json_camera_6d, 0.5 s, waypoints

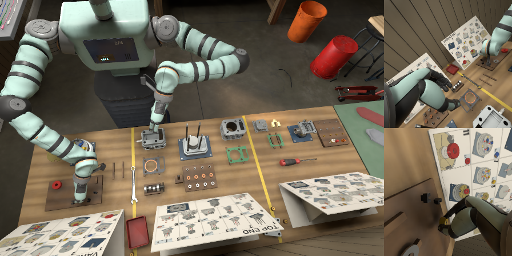R -492 296 866, -60 43 68, 14 89 -44, 5, tips 13 26 104, 14 52 105, 6 37 57. L -148 -16 767, -31 41 86, 3 -90 44, 30, tips 13 -18 105, 18 -61 105, 4 -60 105. Base. Camera 965, 5 -44 -89
{"right": {"position": [-0.492, 0.296, 0.866], "rotation": [0.791, 0.163, 0.590, 0.144, 0.888, -0.437], "gripper": 0.005, "thumb": [0.013, 0.026, 0.104], "index": [0.014, 0.052, 0.105], "middle": [0.006, 0.037, 0.057]}, "left": {"position": [-0.148, -0.016, 0.767], "rotation": [-0.951, -0.163, -0.262, 0.031, -0.896, 0.444], "gripper": 0.030, "thumb": [0.013, -0.018, 0.105], "index": [0.018, -0.061, 0.105], "middle": [0.004, -0.060, 0.105]}, "base": [0.000, 0.000, 0.000]}

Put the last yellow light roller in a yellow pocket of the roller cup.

{"right": {"position": [-0.558, 0.235, 0.884], "rotation": [0.988, -0.152, 0.008, 0.140, 0.888, -0.438], "gripper": 0.000, "thumb": [0.014, 0.035, 0.101], "index": [0.015, 0.042, 0.102], "middle": [0.006, 0.037, 0.054]}, "left": {"position": [-0.150, -0.016, 0.767], "rotation": [-0.952, -0.162, -0.261, 0.031, -0.896, 0.444], "gripper": 0.030, "thumb": [0.013, -0.018, 0.105], "index": [0.018, -0.060, 0.105], "middle": [0.004, -0.061, 0.105]}, "base": [0.000, 0.000, 0.000]}
